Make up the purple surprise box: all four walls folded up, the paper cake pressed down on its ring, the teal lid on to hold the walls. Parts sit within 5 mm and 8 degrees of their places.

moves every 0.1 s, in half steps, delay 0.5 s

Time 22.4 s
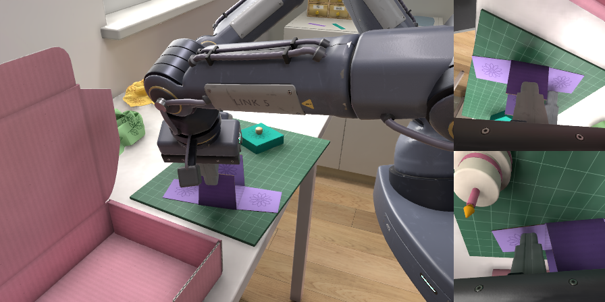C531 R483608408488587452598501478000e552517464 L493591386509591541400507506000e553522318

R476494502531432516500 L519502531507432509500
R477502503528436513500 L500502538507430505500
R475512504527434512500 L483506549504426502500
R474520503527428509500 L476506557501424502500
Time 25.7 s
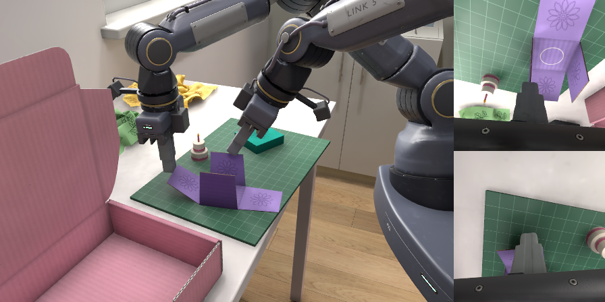C531 R473603409508600498525500597000e534528449 L500594408451587512476500403000e581505356

R550540483493500469500
R534538491495500481500 L500504497
R519530495 L499504496
R509516498
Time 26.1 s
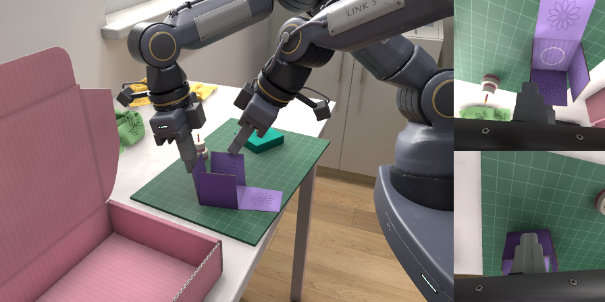C531 R487603402528596493524500597000e534529449 L500594409451586512476500403000e581505356

hold
R500504500 L500504497
R497506500
R493506501
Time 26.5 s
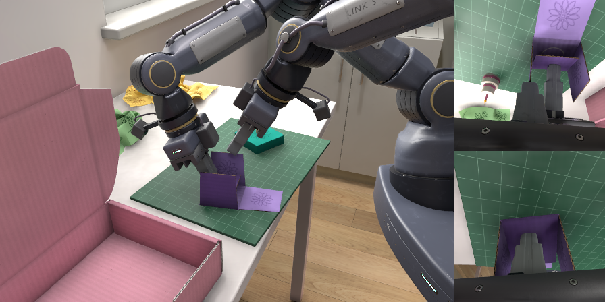C531 R494611400541591490524500597000e531533449 L500594408451587512476500403000e581505356

R490506503
R487506503
R487506503501502502500
R485506504
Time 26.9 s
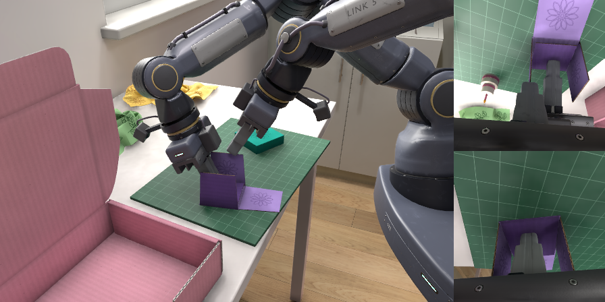C531 R494611400541591490524500597000e531533449 L500594408451586512476500403000e580505356

R485506504
R490506503
hold
R492506503
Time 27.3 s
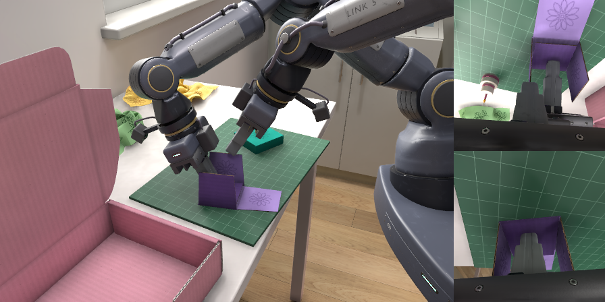C531 R494611400542590490524500597000e530534448 L500594408451586513476500403000e580506356

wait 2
R483492508
R476478514
R476460514
R476448514
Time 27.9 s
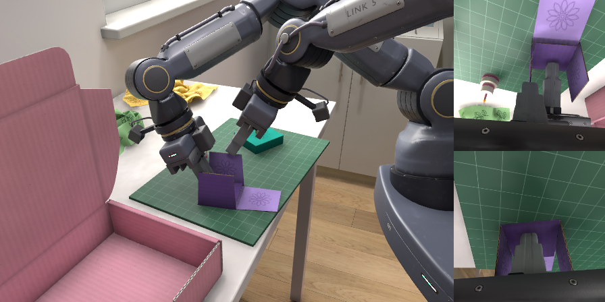C531 R492611400543590490524500597000e529535448 L500594408451586513476500403000e580506356

R474454518 L504498499
R475462523 L503492498
R497450525499500496500 L505482496
R523434523497500490500 L515478490499500496500
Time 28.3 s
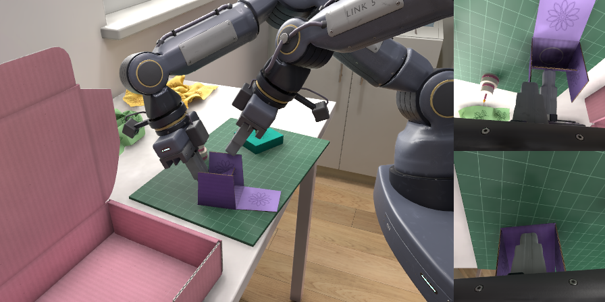C531 R488607402541590490524500597000e529535448 L500594408451586513476500403000e580505356

R552454514498500488500 L555492469495500481500
R569486506498500491500 L590512446493500465500
R554502500498500494500 L598524447489500455500
R523500500 L587532461487500449500
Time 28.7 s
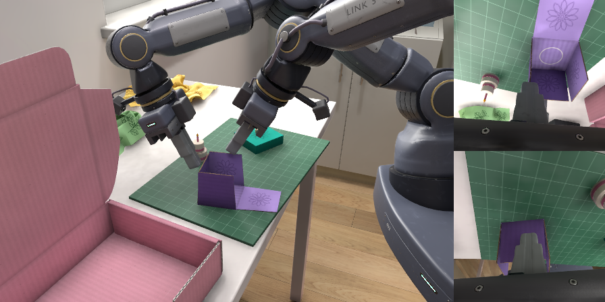C531 R484597407542590489524500597000e529535447 L500593408452587512476500403000e581505355

L570544475488500446500
L553552486489500450500
L529560495492500471500
L512562498
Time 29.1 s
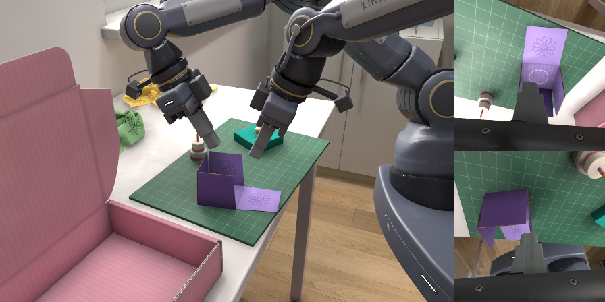C531 R495592409548587488524500597000e535528453 L515594399471595508476500403000e582502347

L503540498
L502512499
hold
hold
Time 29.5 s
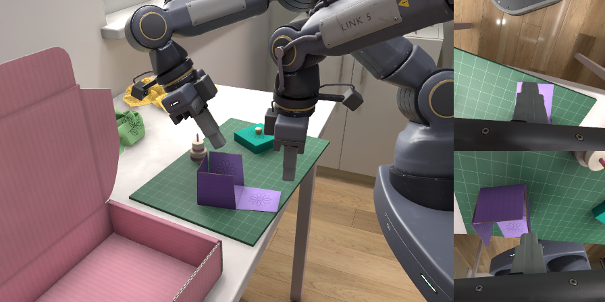C531 R495592409548587487525500597000e535528453 L526605396503600499476500403000e573507349

R502506499500498500500 L500508500500498500500
R499514498502496499500 L498516501
R499518498 L496516501
R502514499 L496512501
R503510500 L493506501
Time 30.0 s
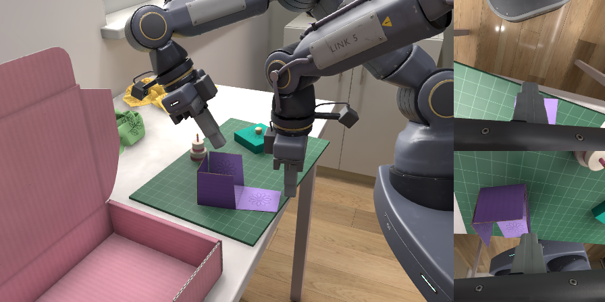C531 R495592409548587487524500597000e535528453 L526610396503600499476500403000e571509350

L488502502
L487502503
L490498500
L493490501502500503500
